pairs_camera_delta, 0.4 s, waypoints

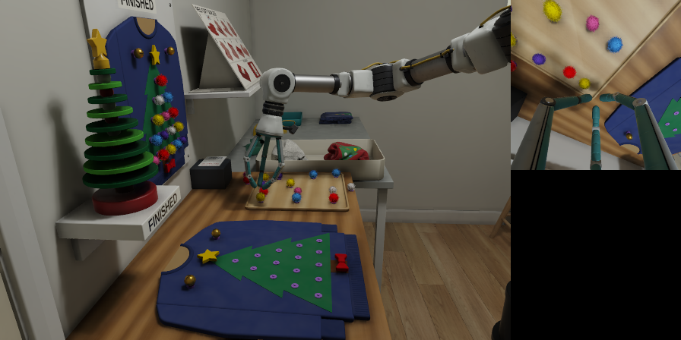R 13 41 1067, -17 96 20, -2 20 -98, 18, tips 0 -16 199, 13 8 200, -13 8 200. Base. Camera 1281, -6 -94 -32

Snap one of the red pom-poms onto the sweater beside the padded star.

position x=+11 y=-7 z=+73 rotation rx=-0.3 ry=-2.1 rz=-0.8 grip=+21 thumb thumb_x=+0 thumb_y=-11 thumb_z=+0 index index_x=+10 index_y=+5 index_z=+0 middle middle_x=-9 middle_y=+5 middle_z=+0 | base forward=+0 left=+0 turn_left=+0.0
